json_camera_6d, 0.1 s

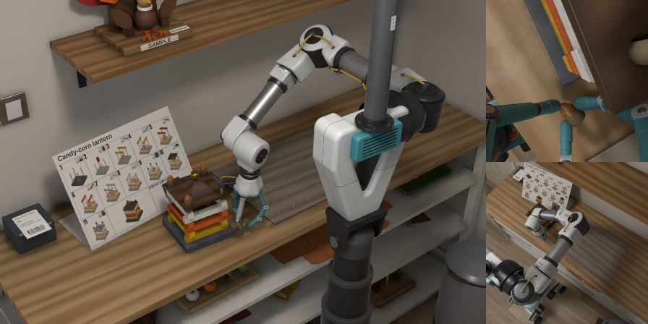R 4 185 2260, -7 75 65, 39 -58 71, 21, tips 0 -16 198, 16 8 199, -15 7 199. Base. Camera 1482, 0 -82 -57
{"arm": {"position": [0.004, 0.185, 2.260], "rotation": [-0.917, -0.307, 0.254, 0.392, -0.581, 0.713], "gripper": 0.021, "thumb": [0.000, -0.016, 0.198], "index": [0.016, 0.008, 0.199], "middle": [-0.015, 0.007, 0.199]}, "base": [0.000, 0.000, 0.000]}

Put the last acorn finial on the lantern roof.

{"arm": {"position": [0.003, 0.162, 2.246], "rotation": [-0.877, -0.348, 0.330, 0.446, -0.338, 0.829], "gripper": 0.006, "thumb": [0.000, -0.013, 0.198], "index": [0.008, 0.005, 0.197], "middle": [-0.008, 0.004, 0.197]}, "base": [0.000, 0.000, 0.000]}
